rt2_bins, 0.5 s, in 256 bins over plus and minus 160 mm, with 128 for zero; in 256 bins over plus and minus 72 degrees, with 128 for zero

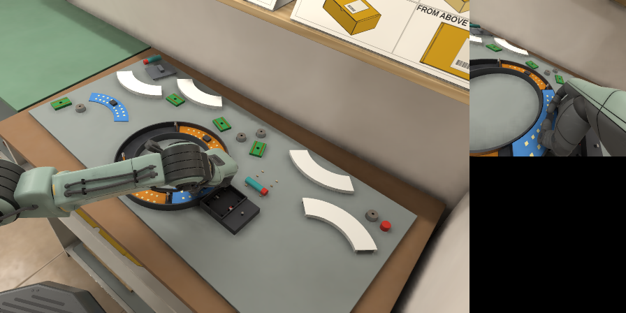R 392 -492 794, 11 19 -98, 87 -49 0, 7, tips 23 37 129, 24 73 131, 8 54 76, -14 52 68. Base. Camera -176 -660 1510, 68 12 -72, 22 -97 5

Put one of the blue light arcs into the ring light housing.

0 128 128 118 113 136 128 255 128 128 128 128 128 128 128 128 128 128 128 128 128 128 128
